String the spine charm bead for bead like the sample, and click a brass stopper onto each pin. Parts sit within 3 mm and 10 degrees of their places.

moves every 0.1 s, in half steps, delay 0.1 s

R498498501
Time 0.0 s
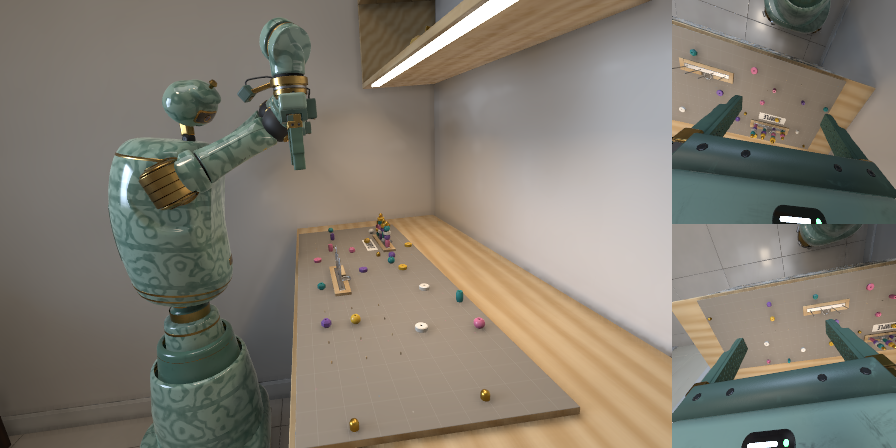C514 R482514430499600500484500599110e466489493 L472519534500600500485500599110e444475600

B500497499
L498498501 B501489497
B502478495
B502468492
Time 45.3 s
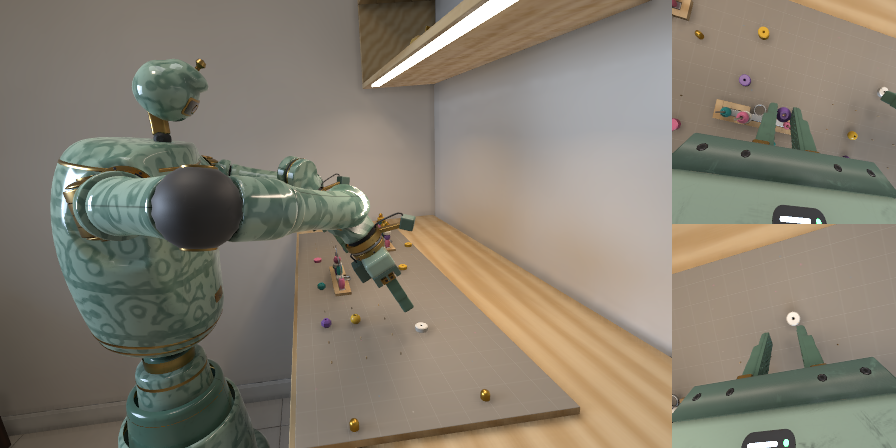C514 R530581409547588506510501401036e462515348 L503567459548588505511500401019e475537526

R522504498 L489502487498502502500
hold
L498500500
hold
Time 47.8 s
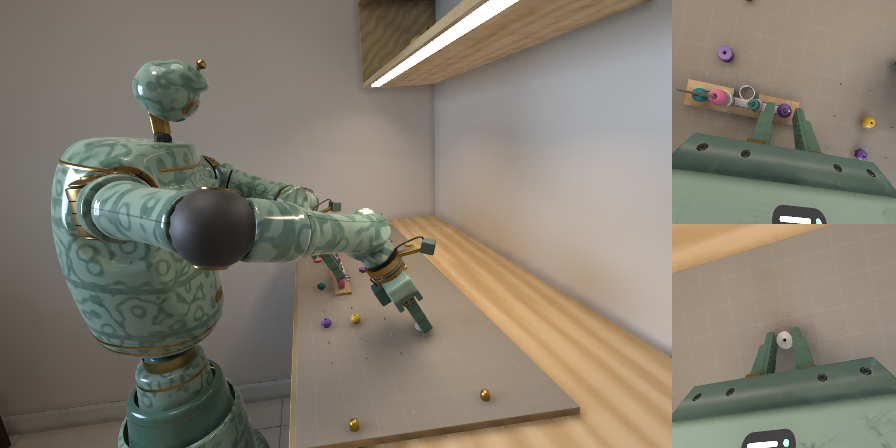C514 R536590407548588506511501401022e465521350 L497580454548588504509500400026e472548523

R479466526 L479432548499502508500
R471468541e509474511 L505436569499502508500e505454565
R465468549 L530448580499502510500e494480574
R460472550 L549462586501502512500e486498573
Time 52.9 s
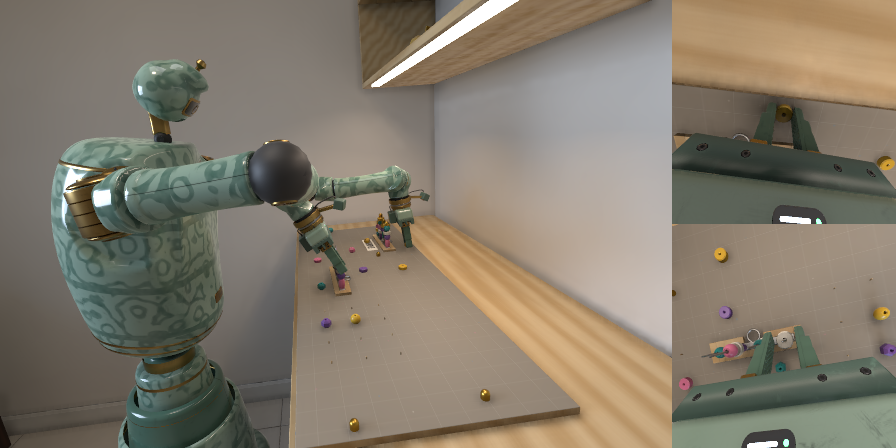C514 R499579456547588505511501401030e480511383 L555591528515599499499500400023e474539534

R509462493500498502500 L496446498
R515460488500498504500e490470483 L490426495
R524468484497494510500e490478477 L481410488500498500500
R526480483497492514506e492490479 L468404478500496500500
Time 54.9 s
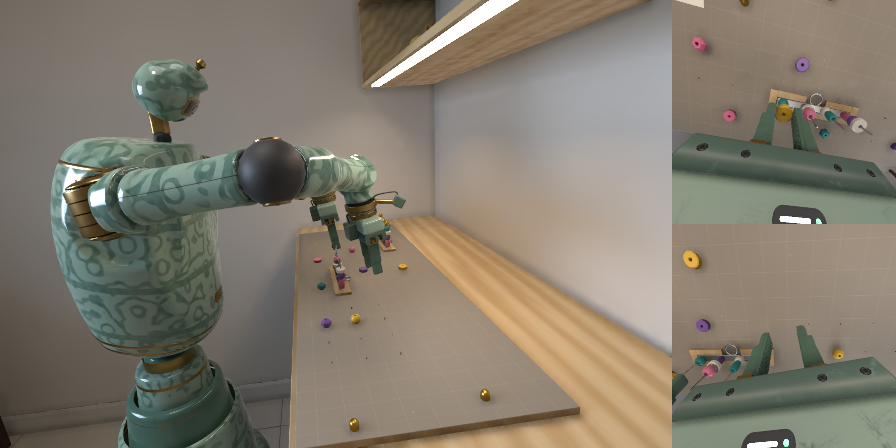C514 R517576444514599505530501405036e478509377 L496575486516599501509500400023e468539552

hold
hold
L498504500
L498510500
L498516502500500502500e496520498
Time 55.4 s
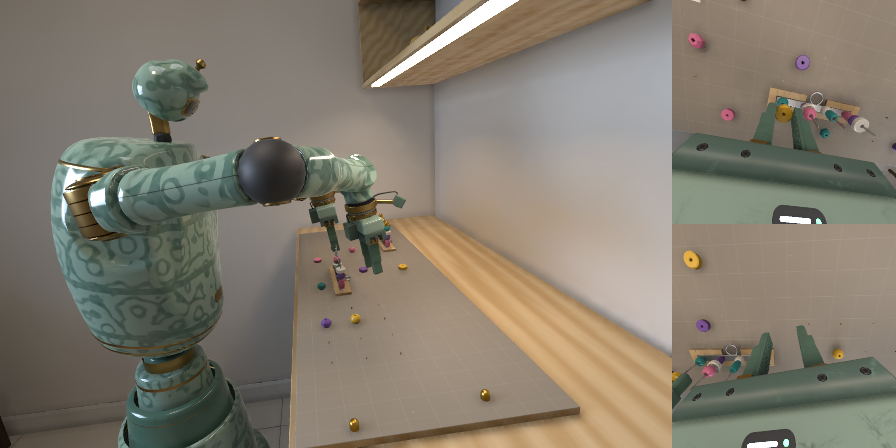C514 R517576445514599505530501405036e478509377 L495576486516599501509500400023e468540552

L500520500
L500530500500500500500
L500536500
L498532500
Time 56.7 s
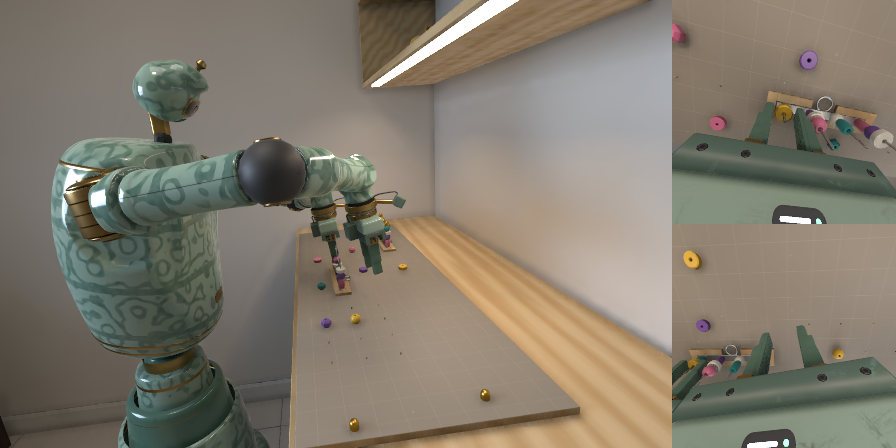C514 R517576445514599505530501405036e478510377 L495585486515599501509500400030e465549552

R494504558 L509434529499506492500
R492504572 L517430552500512484500e485472547
R491506580 L524450575500516480500e466502557
R491508580 L529480590500516478500
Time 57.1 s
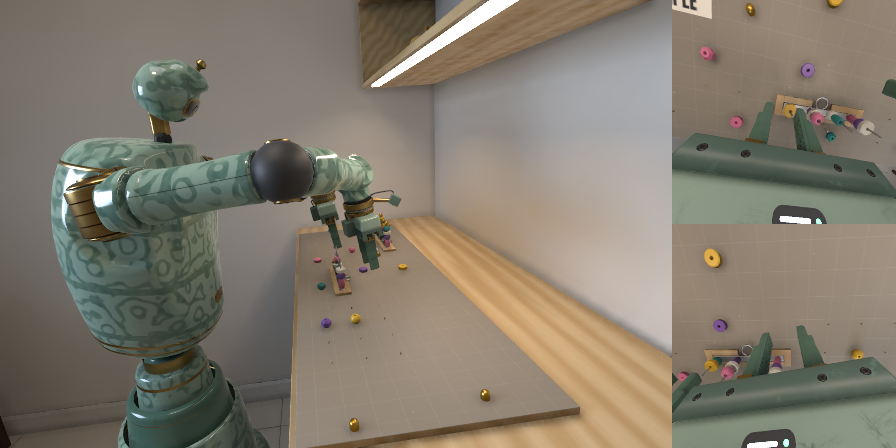C514 R515577456513599505530501405036e481510387 L498573491521598500504499400030e465541557

R491510580 L532508596498516478500
R491510580 L532524596498516478500
R492512578 L530538592500516478500
R492516572 L527546583500516478500
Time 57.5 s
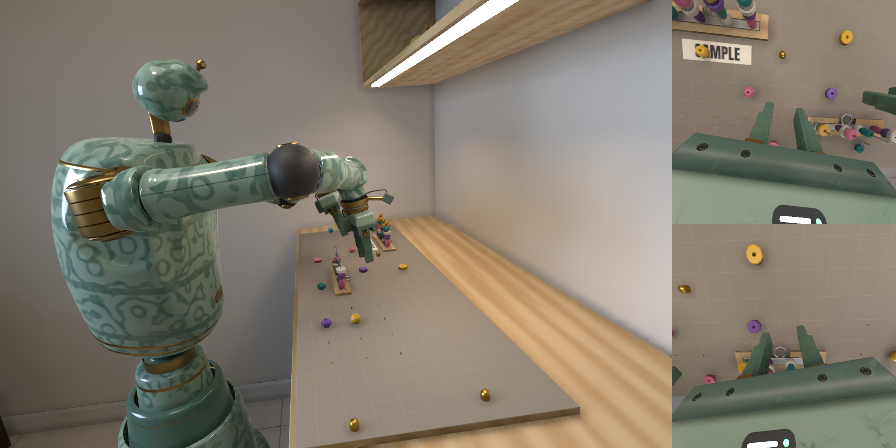C514 R514579472513599504530500405036e482512402 L504572511536593495492498400030e451551570

R494518552 L520542558502512482500
R497516530 L511532533501508488500e453534509
R499510510 L505516511501504492500
R498504502 L500506502
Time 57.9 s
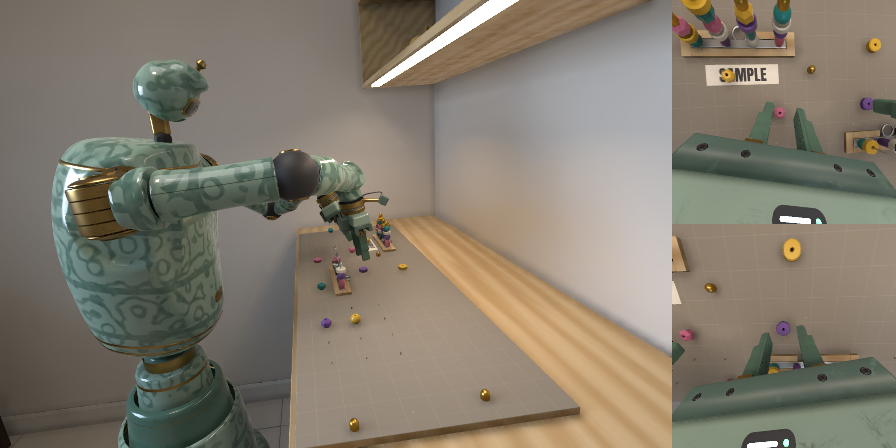C514 R513583484513599505530500405036e481516414 L509580524547588492483500401030e437561576

hold
hold
R500522500
R500544500
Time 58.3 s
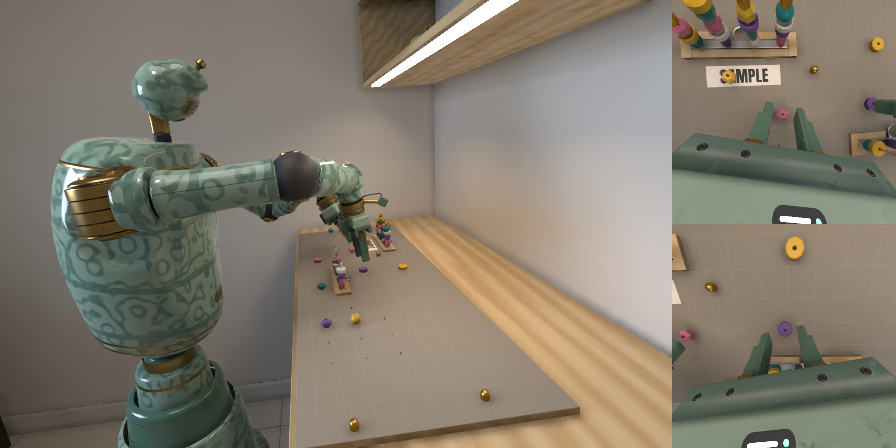C514 R512583484513599505530501405036e481516414 L509581524548587492483500402030e435562576

R500546500
R498532498
R498514500
hold
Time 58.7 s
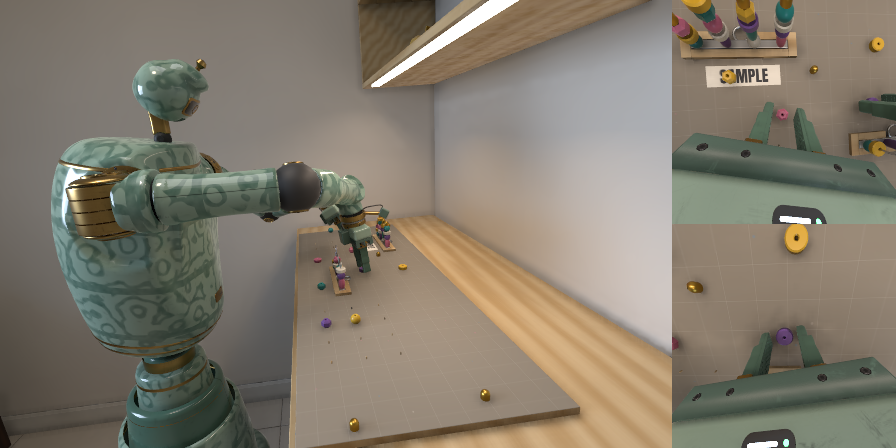C514 R513592484513599505530501405036e481521415 L509581524548587492483500402030e435562576

hold
R500500500500500500482
hold
hold
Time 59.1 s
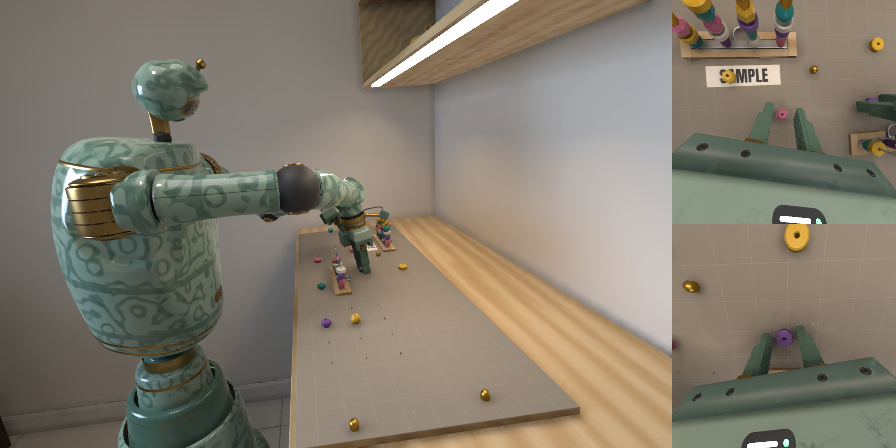C514 R513592484513599505530501405023e481522415 L509581524548587492483500402030e435562576

R498498500
R498496500
R500484498500500498494
R498470498
R489450491500504500500
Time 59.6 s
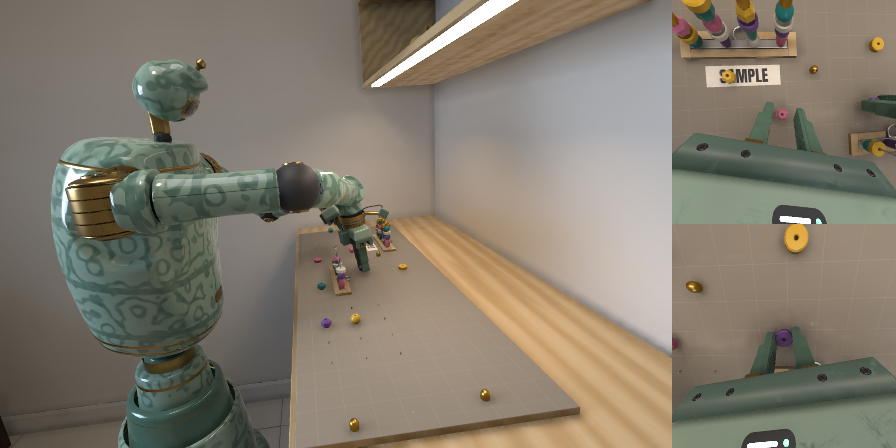C514 R513590484514599505530501405023e481521415 L509581524548587492483500402030e435562576

R480438480500508502500
R466430462500514502500
R453432449500518502500
R444438440500518500500
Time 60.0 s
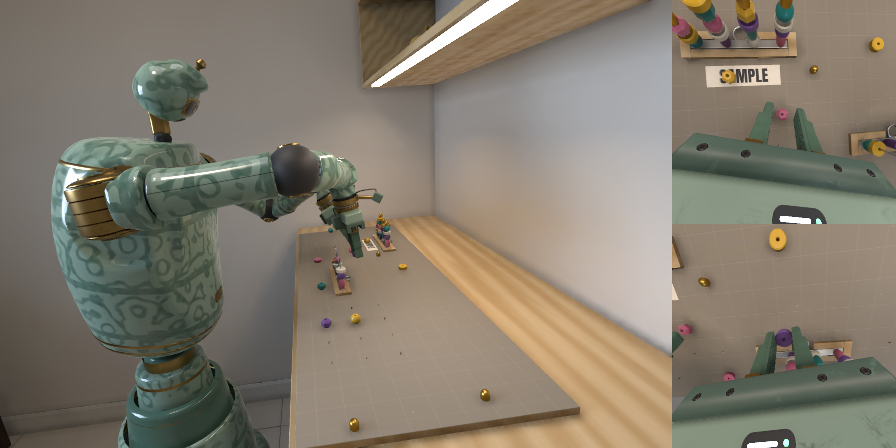C514 R508577479514599504523501403023e482513408 L509581524548587491483500402030e435562576

R441450435498518502500
R453474449498514502500
R469494469498510502500
R485504486 L500500500
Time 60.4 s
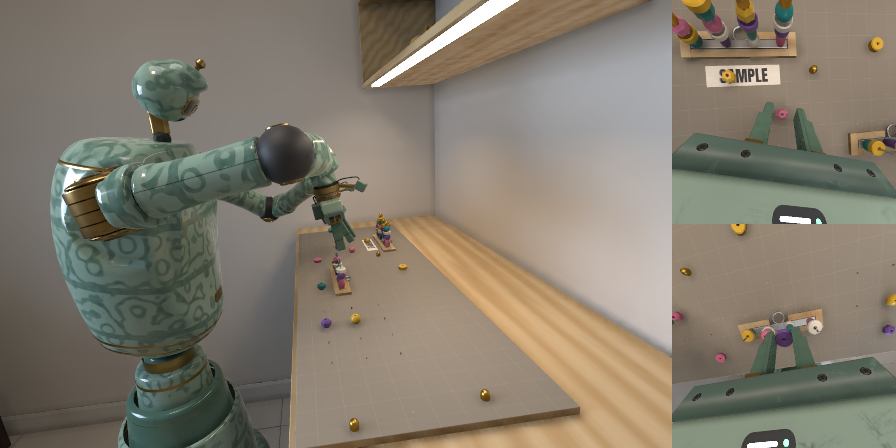C514 R497569467515599502512500401023e481505395 L509581524548587491483500402030e435562576

R494502495
hold
hold
R500504500502500500500 L498506498500502500500
R502510498 L498516498500504502500
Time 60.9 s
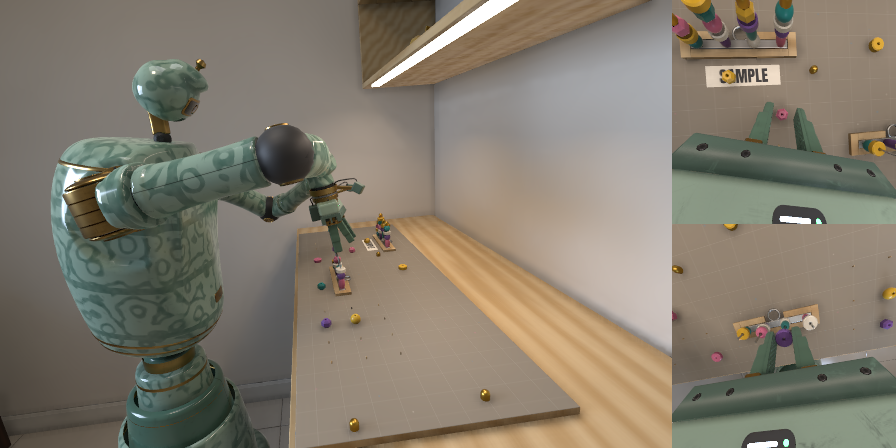C514 R496570466514599501511500401023e481505394 L509581524548587492483500402030e435562576

R500516498 L500520498500506502500
R500520500 L500518498500506500500
R500528500 L498518498500506500500
R498536500 L498520500500506500500
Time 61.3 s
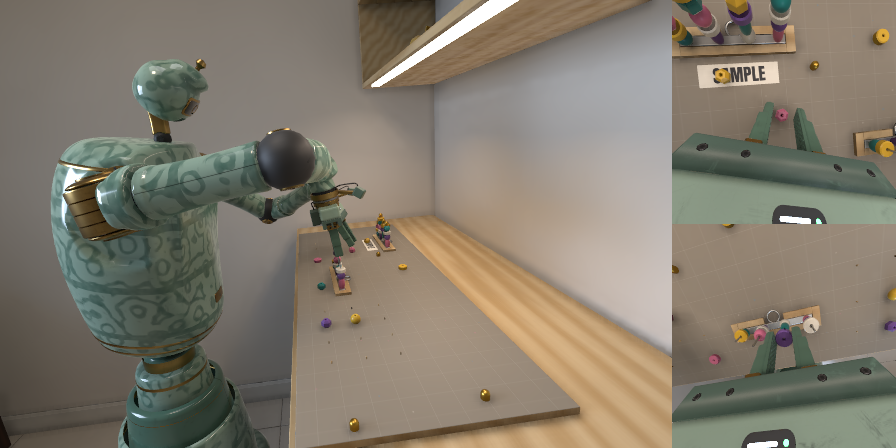C514 R497573466514599502511501401023e481507393 L509585524547588490479500402030e434563575

R498532500 L498520500
R500520500 L498522500
R498510500 L498514500
hold
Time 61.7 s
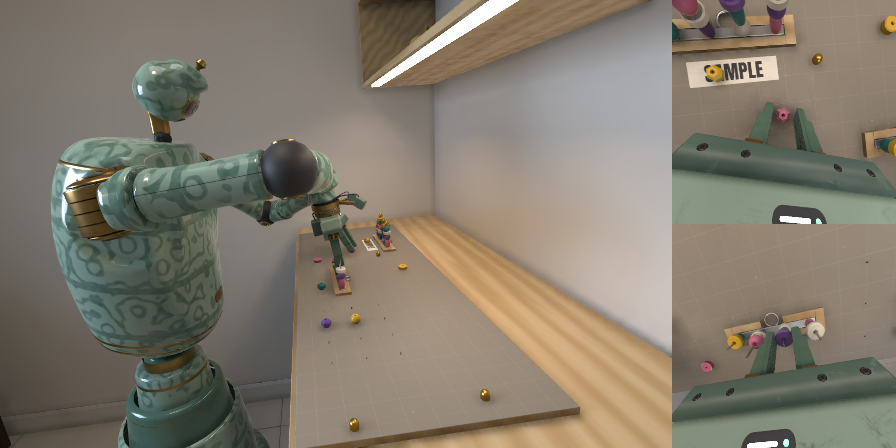C514 R497579466514599502510501401023e482511394 L509590524547588488477500403030e432565575

hold
R500498500500500500510 L498500500500502500482
R500498500500500500507
hold
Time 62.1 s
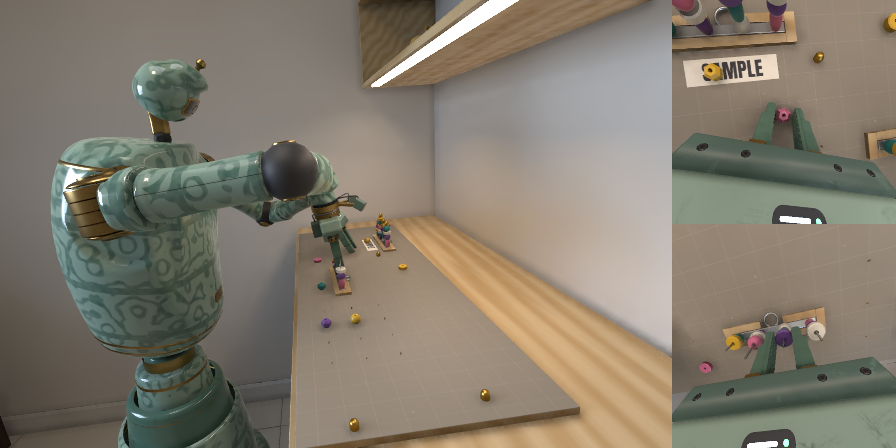C514 R497580466514599502510501401023e482511394 L509590524547588488476500403017e432566575

hold
L500500500500500500493
hold
R498498500 L500496500
R488490497 L500486500
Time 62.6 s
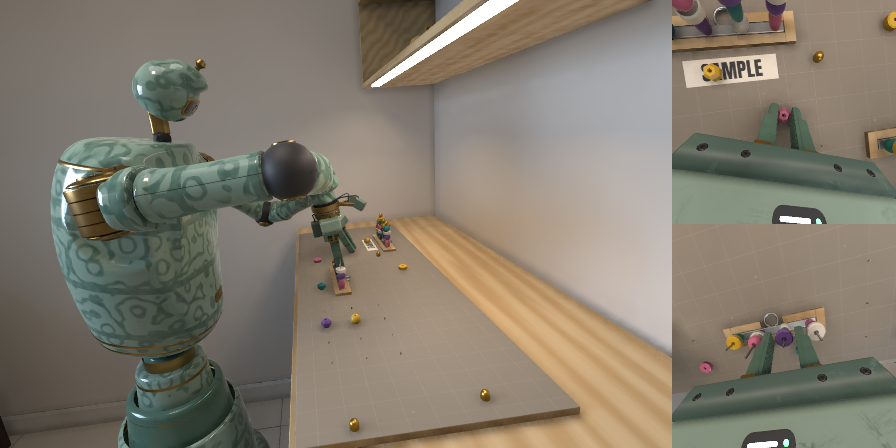C514 R497580466514599502511501401030e482511394 L509590524547588488476500403017e432566575

R475480491 L498472496500498500500
R464472478500500496500 L490460477500494500500
R461470466501500492500 L483454454500490500500
R469474454501500486500 L477456429500484500500
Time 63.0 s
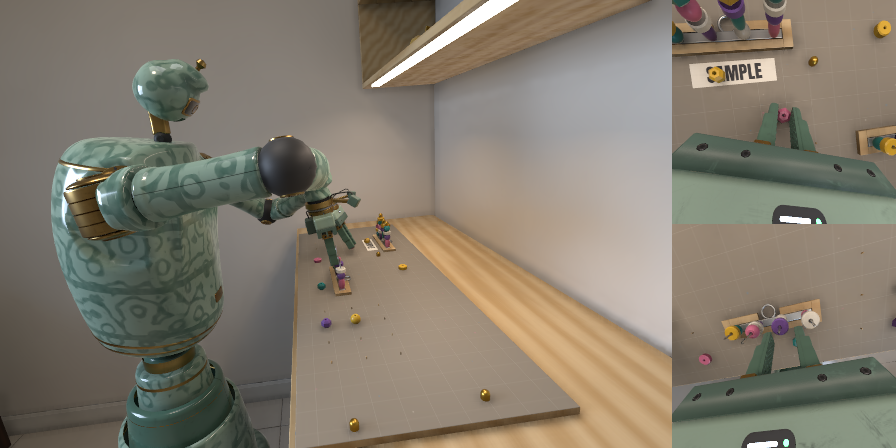C514 R492576464515599502511501401030e481509391 L508586522547588489478499403017e434564575

R478480445502500484500 L473458415500480500500e568492451
R485488438500500482500 L471462410500478500500
R491494437500500482500 L470466408500476500500
R497502437502500482500 L470472406500476500500
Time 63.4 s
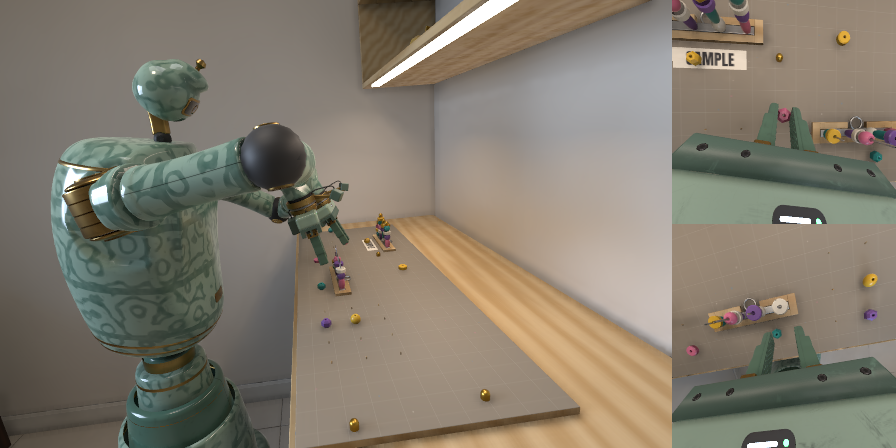C514 R487572453526596504511501401030e478504380 L503577506548588495491500400017e447561566

R500510442502500482500 L471480410500478500500e583428440
R501514458501500486500 L477492431500482500500e561438454
R500514478499500492500 L484502462498488502500
R499510494498500496500 L492504485498494502500
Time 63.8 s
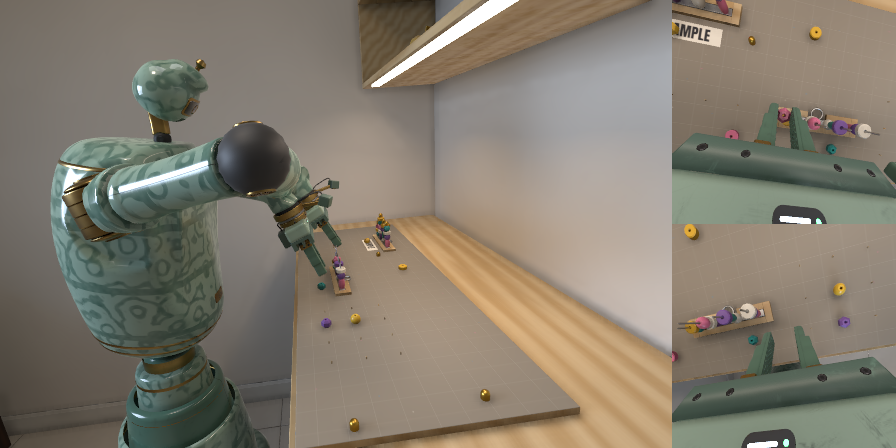C514 R487574441538592505511501401030e474504369 L497573488549587504506501400017e463549554

L496502496
hold
hold
R500498500 L500504500498500500500
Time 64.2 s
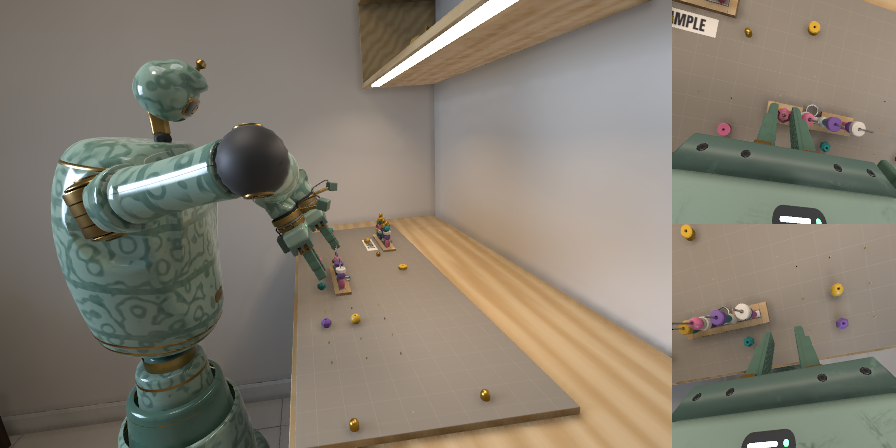C514 R487575440540592505511500401030e474505368 L496574486548588504508500400017e465547552

L500510500
L500516500
L500518500
L498526500
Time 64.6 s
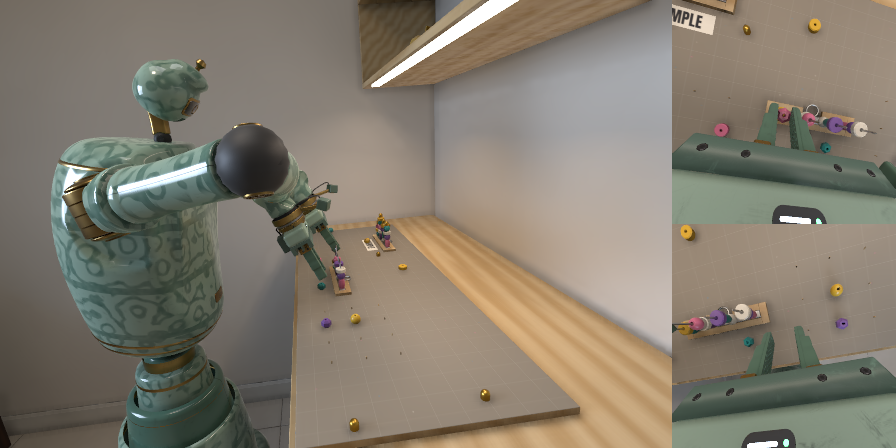C514 R487575440540592505511500401030e474505368 L496576486548588504508499400017e464550552

L498530500500500500510
L498522500500500500507
L498504502
L490478503
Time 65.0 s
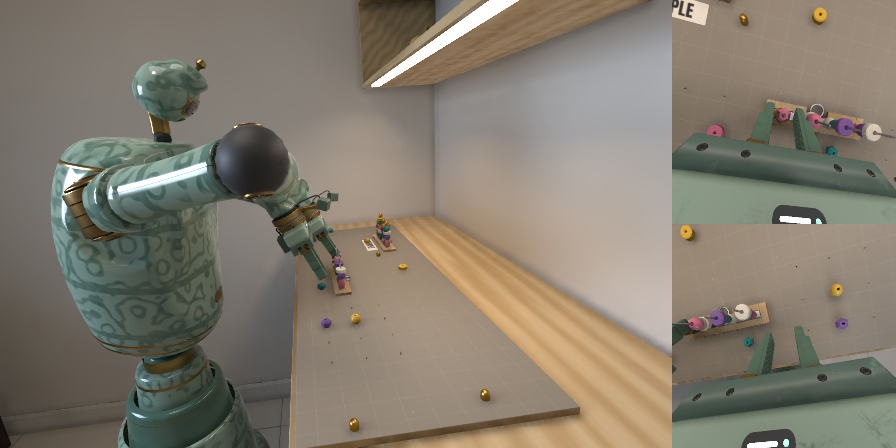C514 R487575440540592505511500401030e474505368 L496581486548588504509499400024e461555552

R498500502 L485456512
R498502516 L490444537e502454534
R496504534 L503444567500498500506e484464557
R494508554 L519460587e463488566
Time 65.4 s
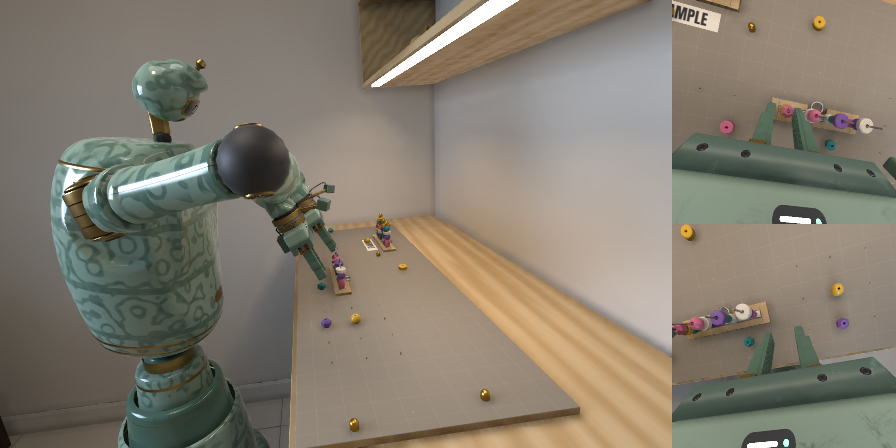C514 R487575441540592505511501401030e475505370 L494574489548588504508499400024e463548556

R493514566 L534480596
R493520568 L544498597
R495524562 L548508596
R495524544 L550514594
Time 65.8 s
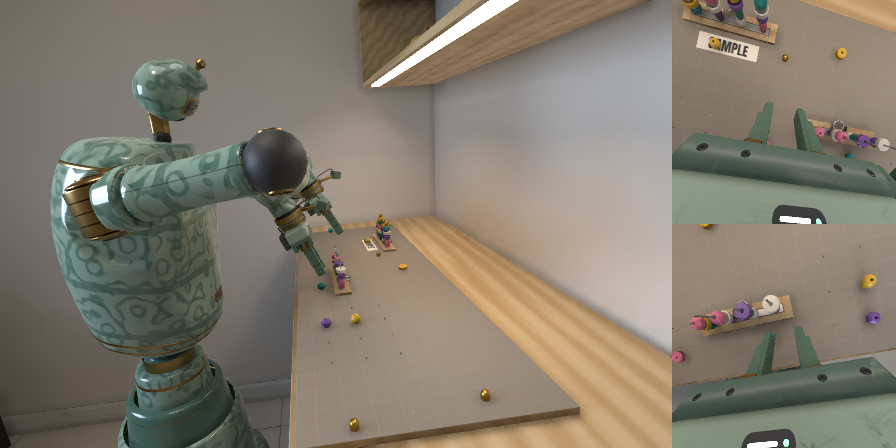C514 R486578454540592504511500401030e479507383 L501569508548588504509499400030e453548569

R495520524 L550518592e451530529
R497512508 L551524590
L551528586
L553530586
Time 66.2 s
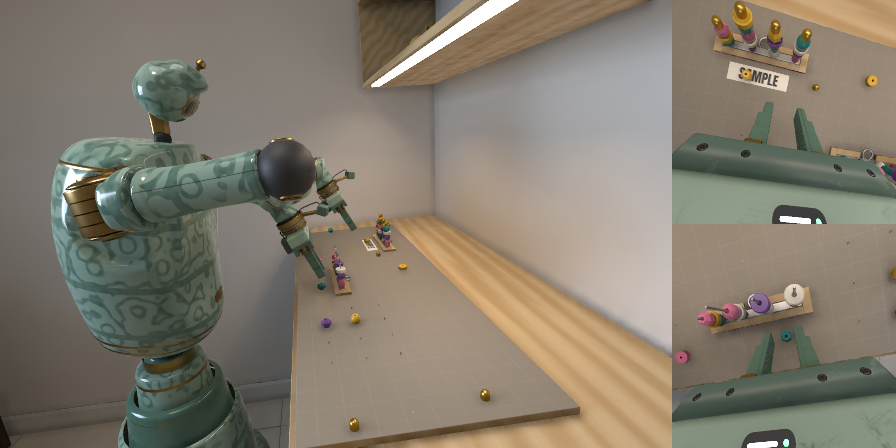C514 R485582460540592505511500401030e481510390 L512573528548588503509499400030e443554576

L550534580
L538532558
L522526535
L509512513
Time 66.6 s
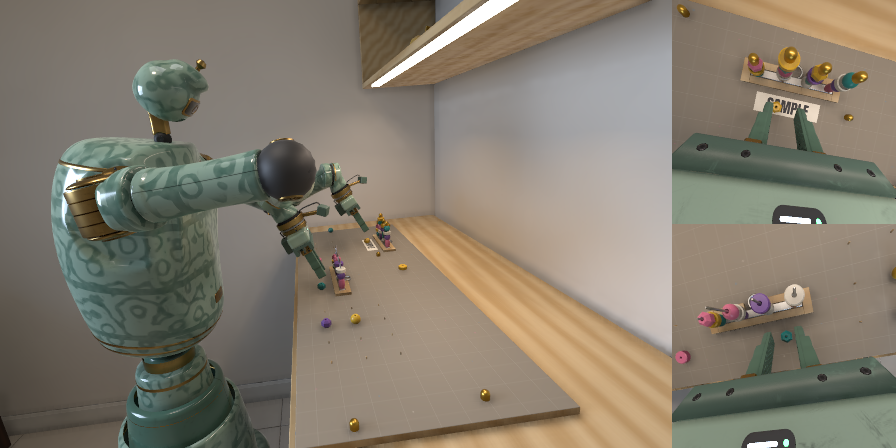C514 R485582460540592505511501401030e481510390 L522580544548588504509499400030e438556578

L502504502
hold
hold
hold
hold
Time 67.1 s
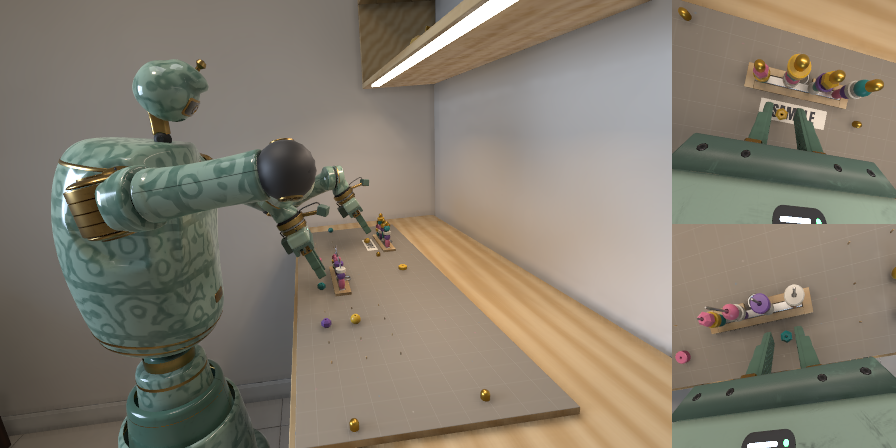C514 R485582460540592505511501401030e481510390 L523581546548587504509499400030e438557578

R498524500500508498500
R498546500500514498500
R500546500500512500500
R500530500
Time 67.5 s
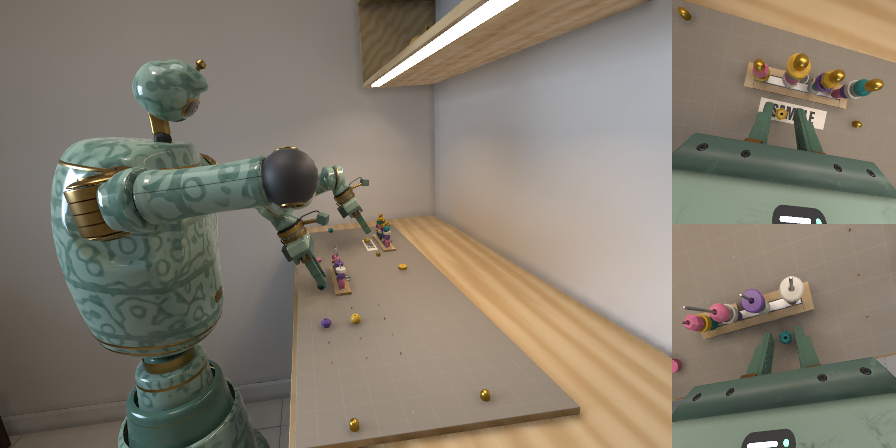C514 R485589460540591502505501400030e482514392 L523582545548587504509499400030e438557578

R498514498
hold
hold
R498500502500500500482
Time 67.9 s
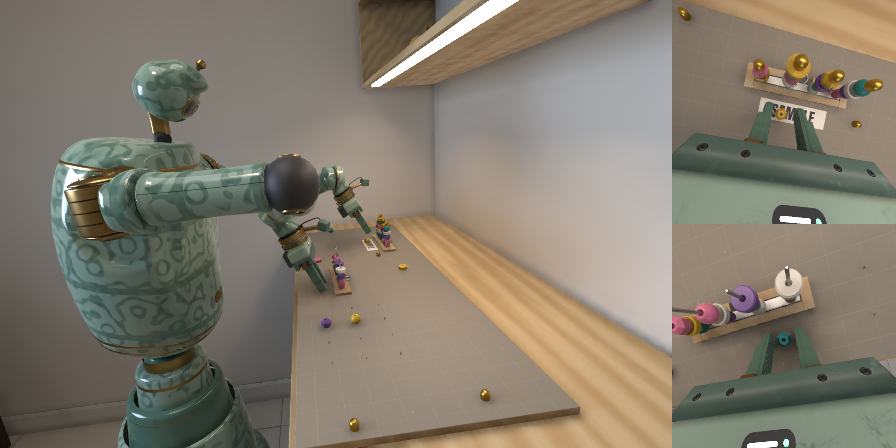C514 R485591460540592502503501400030e482516393 L523581545548587504509499400030e438557578

hold
hold
R500498498
R500496498
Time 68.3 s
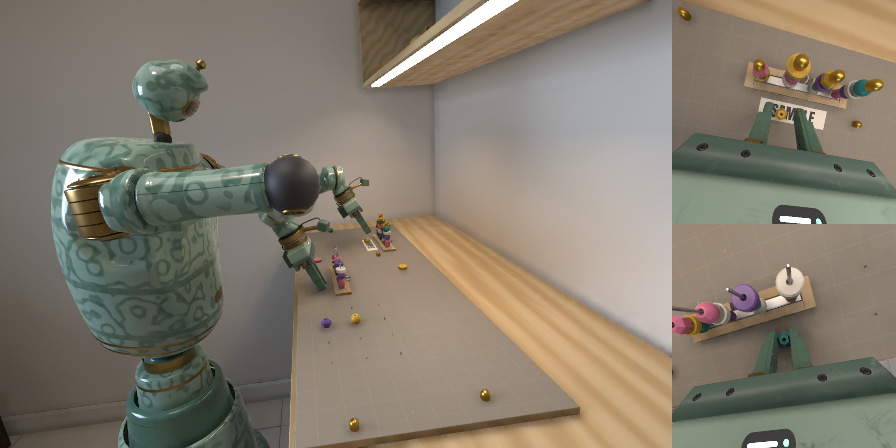C514 R485592460540592502503501400017e482517393 L523581545548587504509499400030e438557578

R500484500500500500493
R500470502
R501450506500498500500
R507432511
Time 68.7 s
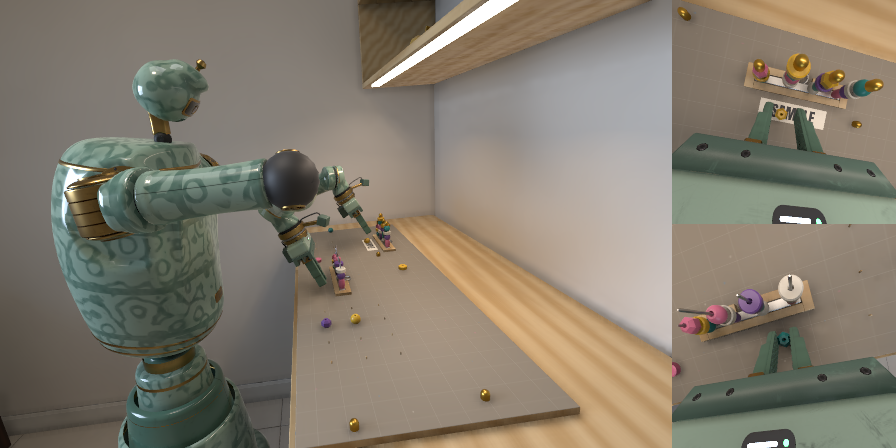C514 R485587460540592502504500400017e482515393 L523581545548587504509499400030e438557578

R517420526500496500504
R526418541500494500500
R534428556500492500500
R540442563500492500500
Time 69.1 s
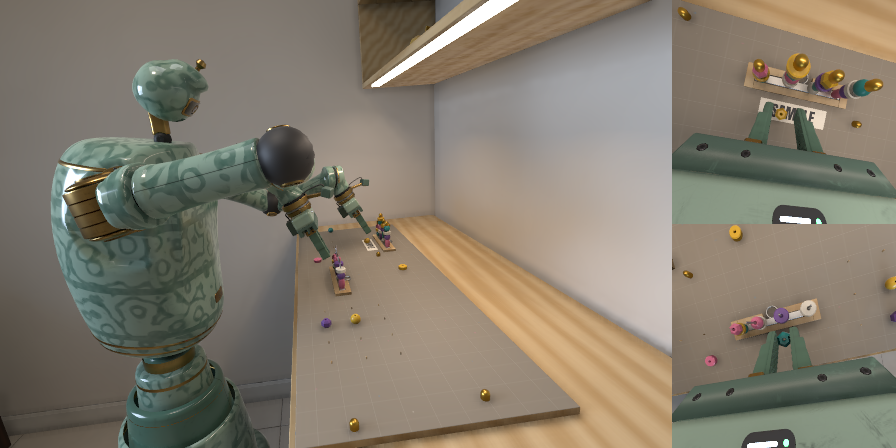C514 R490571467540592503507500400017e481505394 L523581545548587504509499400030e438557578

R535468552
R523494533
R508504515
hold
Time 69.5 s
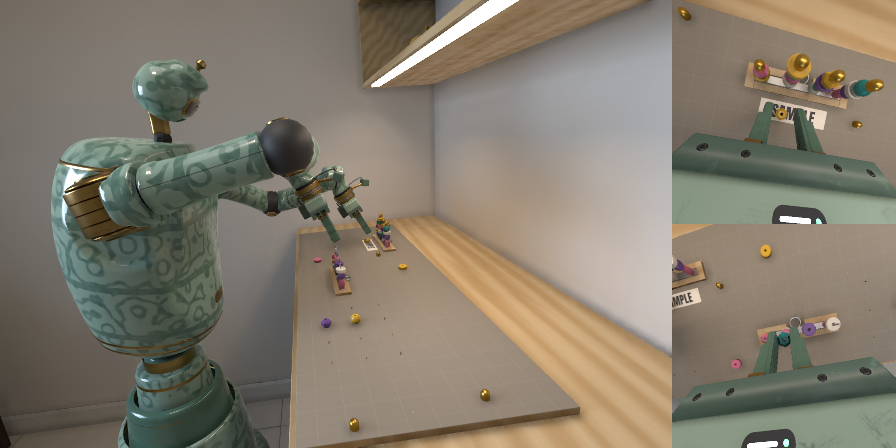C514 R496566476540592504510500401017e480502402 L523582545548587504509499400030e438557578

R498500500500498500500
hold
hold
hold
hold
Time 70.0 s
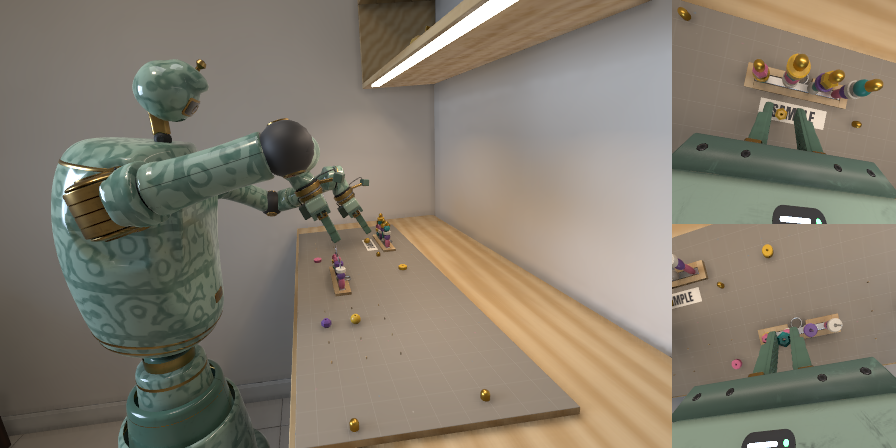C514 R496566477540592505511500401017e480503403 L523581545548587504509499400030e438557578

R500504498 L498506500500504500500
R500510498 L498514500500506500500
R500516500 L500520500500506500500
R500518500 L500520498500506500500
R500528500502500498500 L498520498502506500500
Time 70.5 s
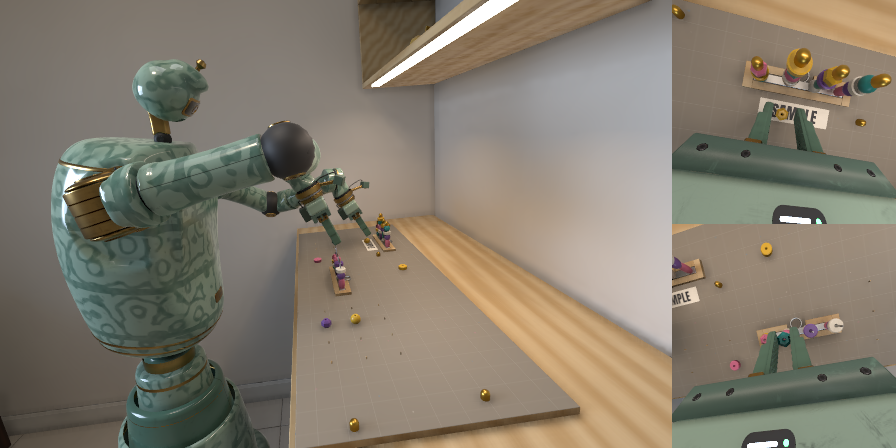C514 R496568476540592505511500401017e481504403 L523584545548587502506499400030e436558578

R498536500 L498518500500506500500
R498534498 L500520500500504500500e492514495
R500520500500500500500 L500522500
R498510500 L498514500
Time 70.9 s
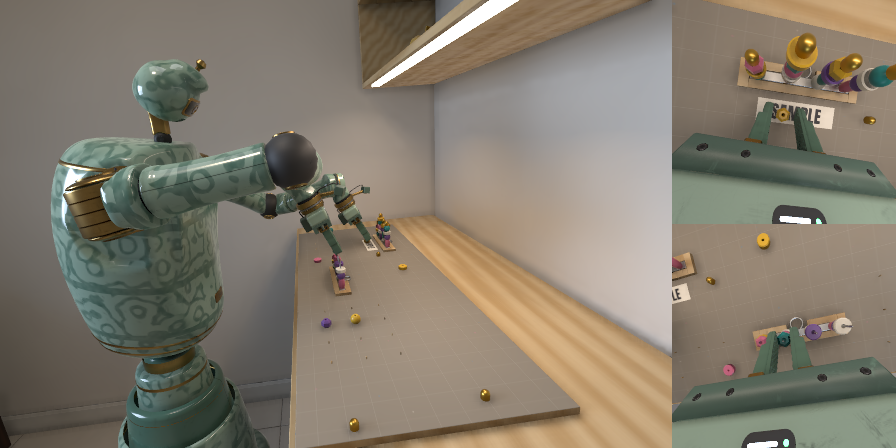C514 R496575476540591505511501401017e481508403 L523588545548588501502500400030e435560578

R498502500
hold
R500498500500500500510 L500498500500500500482
R500498500500500500507
